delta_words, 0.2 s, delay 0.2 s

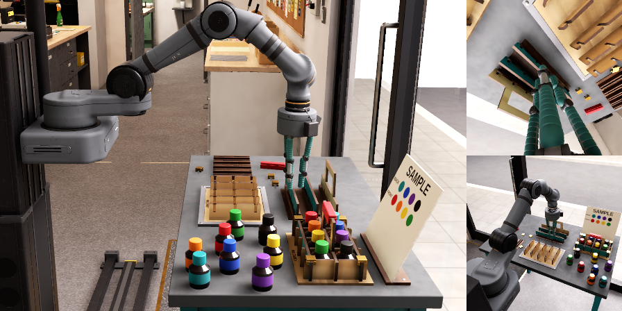R 169 547 1509, -1 100 0, -100 -1 -2, 27. Base. Camera 620, 1 30 95, 100 -2 0

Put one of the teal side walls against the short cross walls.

R down 28 close 27 B500500500
